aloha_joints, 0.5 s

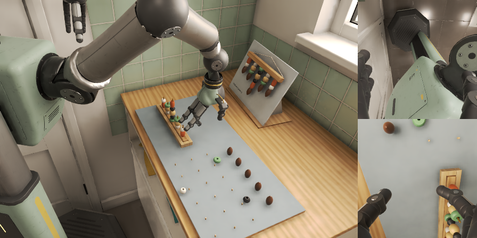R joints 21 136 -50 120 -51 28 -24, 248 -592 118, 0 2 -100, -57 82 1, 66, tips 0 -48 145, 23 98 133, 0 36 147, -23 98 133. L joints 162 -12 -95 82 -65 84 -127, 226 -169 411, -22 3 -98, -82 -55 17, 126, tips 0 76 145, 23 -74 147, 0 -74 147, -23 -74 147. Torso joints 684. Camera -516 -631 728, 77 15 -63, 20 -98 1
[2.822, -0.202, -1.657, 1.428, -1.137, 1.475, -2.209, 1.00, 0.000, 0.076, 0.145, 0.023, -0.074, 0.147, 0.000, -0.074, 0.147, -0.023, -0.074, 0.147, 0.372, 2.373, -0.865, 2.088, -0.896, 0.487, -0.416, 0.52, 0.000, -0.048, 0.145, 0.023, 0.098, 0.133, 0.000, 0.036, 0.147, -0.023, 0.098, 0.133, 0.684]

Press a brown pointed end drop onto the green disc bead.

[2.822, -0.200, -1.657, 1.430, -1.137, 1.474, -2.210, 1.00, 0.000, 0.076, 0.145, 0.023, -0.074, 0.147, 0.000, -0.074, 0.147, -0.023, -0.074, 0.147, 0.360, 2.303, -1.099, 1.859, -0.812, 0.505, -0.657, 0.40, 0.000, -0.040, 0.145, 0.023, 0.102, 0.129, 0.000, 0.031, 0.147, -0.023, 0.102, 0.129, 0.684]
